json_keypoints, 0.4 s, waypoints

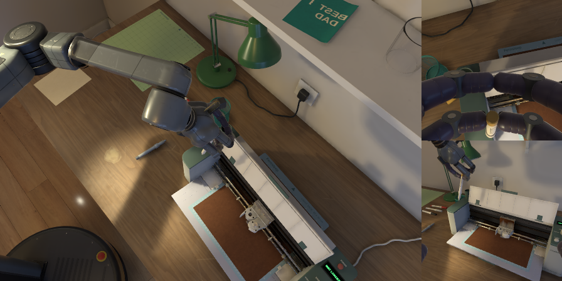R 589 -94 405, 40 89 -22, 92 -40 3, 151, tips 22 -87 176, 22 87 176, -22 87 176, -22 -87 176. L 689 431 312, 50 28 -82, 44 -90 -3, 0, tips 22 9 155, 22 -7 156, -22 -13 156, -22 15 156. Camera 656 3 1122, 0 44 -90, 100 5 3
{"right": {"points": [540.9, -200.3, 432.0, 510.2, -59.2, 402.1, 667.0, -127.9, 407.9], "thumb": [22.1, -87.4, 176.0], "index": [22.1, 87.2, 176.1], "middle": [-22.1, 87.2, 176.1], "ring": [-22.1, -87.2, 176.1]}, "left": {"points": [629.1, 397.6, 410.6, 693.7, 422.0, 312.0, 684.8, 439.9, 312.6], "thumb": [22.1, 9.4, 155.4], "index": [22.1, -6.7, 155.6], "middle": [-22.1, -12.9, 155.8], "ring": [-22.1, 14.7, 155.5]}}

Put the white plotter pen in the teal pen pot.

{"right": {"points": [541.0, -200.1, 432.0, 510.5, -59.0, 402.0, 667.2, -127.8, 407.8]}, "left": {"points": [640.8, 558.7, 379.0, 707.4, 583.4, 281.8, 698.5, 601.3, 282.3], "thumb": [22.1, 7.4, 154.6], "index": [22.1, -3.9, 153.7], "middle": [-22.1, -9.4, 154.3], "ring": [-22.1, 11.5, 154.0]}}
